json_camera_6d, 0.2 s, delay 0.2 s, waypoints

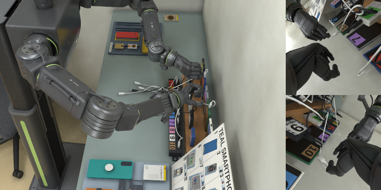R 228 16 1266, 95 24 18, 5 -71 71, 10, tips 15 23 90, 14 56 91, 5 36 62, -8 34 55, -18 33 50. L 236 -94 1330, 98 1 19, -12 -71 70, 6, tips 14 -26 90, 15 -53 92, 5 -37 62, -9 -34 55, -18 -32 50. Base. Camera 1109, 0 -71 -71
{"right": {"position": [0.228, 0.016, 1.266], "rotation": [-0.298, 0.665, 0.685, 0.050, -0.705, 0.707], "gripper": 0.010, "thumb": [0.015, 0.023, 0.090], "index": [0.014, 0.056, 0.091], "middle": [0.005, 0.036, 0.062], "ring": [-0.008, 0.034, 0.055], "little": [-0.018, 0.033, 0.050]}, "left": {"position": [0.236, -0.094, 1.330], "rotation": [-0.141, 0.708, 0.692, -0.122, -0.706, 0.698], "gripper": 0.006, "thumb": [0.014, -0.026, 0.090], "index": [0.015, -0.053, 0.092], "middle": [0.005, -0.037, 0.062], "ring": [-0.009, -0.034, 0.055], "little": [-0.018, -0.032, 0.050]}, "base": [0.000, 0.000, 0.000]}

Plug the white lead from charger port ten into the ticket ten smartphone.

{"right": {"position": [0.262, 0.028, 1.269], "rotation": [-0.260, 0.672, 0.693, 0.049, -0.708, 0.705], "gripper": 0.010, "thumb": [0.015, 0.023, 0.090], "index": [0.015, 0.056, 0.091], "middle": [0.005, 0.036, 0.063], "ring": [-0.008, 0.034, 0.055], "little": [-0.018, 0.033, 0.050]}, "left": {"position": [0.235, -0.095, 1.329], "rotation": [-0.145, 0.710, 0.689, -0.125, -0.704, 0.699], "gripper": 0.006, "thumb": [0.014, -0.025, 0.091], "index": [0.015, -0.053, 0.091], "middle": [0.005, -0.037, 0.062], "ring": [-0.009, -0.034, 0.055], "little": [-0.018, -0.033, 0.049]}, "base": [0.000, 0.001, 0.000]}
